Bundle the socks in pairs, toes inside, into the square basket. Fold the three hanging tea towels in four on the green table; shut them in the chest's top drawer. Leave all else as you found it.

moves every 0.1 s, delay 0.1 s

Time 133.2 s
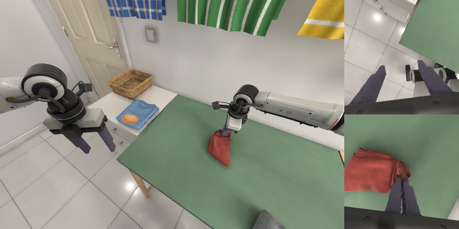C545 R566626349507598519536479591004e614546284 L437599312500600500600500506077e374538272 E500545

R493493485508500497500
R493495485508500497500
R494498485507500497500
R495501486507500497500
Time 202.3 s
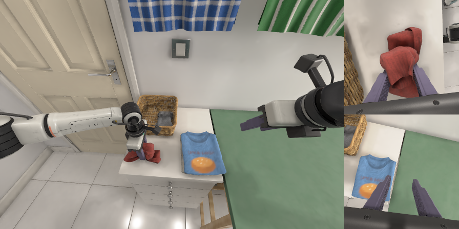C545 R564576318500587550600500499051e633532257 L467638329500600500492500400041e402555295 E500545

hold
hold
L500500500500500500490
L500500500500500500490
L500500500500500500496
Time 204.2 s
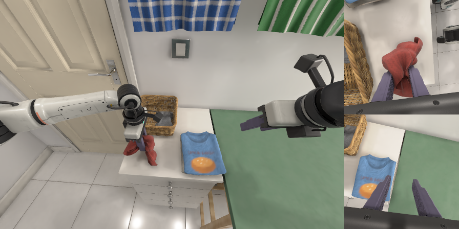C545 R564576318500587550600500499051e633532257 L472619329500600500492500400029e404546298 E500545

L519480498
L520481498
L524488498
L527496498
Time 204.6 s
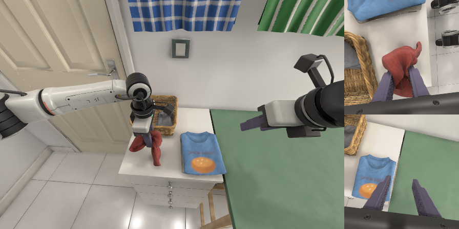C545 R564576318500587550600500499051e633532257 L481610328500600500492500400029e412543302 E500545

L527501498
L527501498
L528500498
L526500498
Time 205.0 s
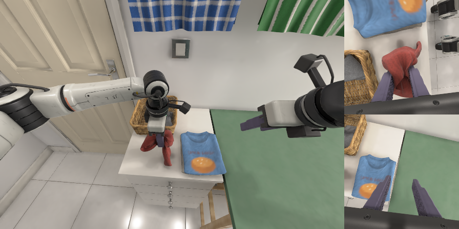C545 R564576318500587550600500499051e633532257 L493610327500600500492500400029e423543305 E500545

L516500499
hold
hold
hold
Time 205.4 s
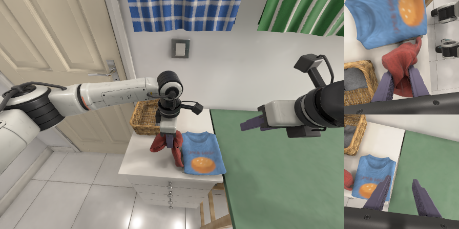C545 R564576318500587550600500499051e633532257 L499610326500600500492500400029e426544306 E500545

hold
hold
hold
hold
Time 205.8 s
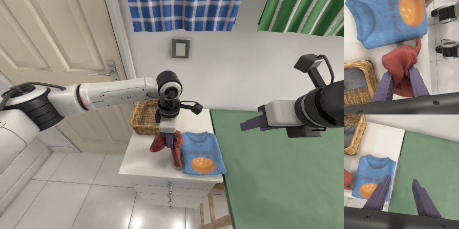C545 R564576318500587550600500499051e633532257 L499610326500600500492500400029e426544306 E500545

hold
hold
hold
hold
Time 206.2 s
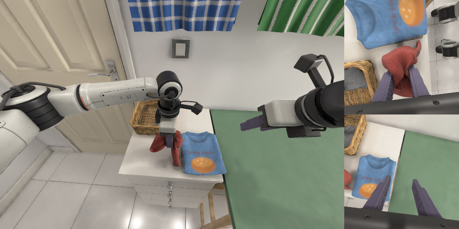C545 R564576318500587550600500499051e633532257 L499610326500600500492500400029e426544306 E500545

hold
hold
hold
hold
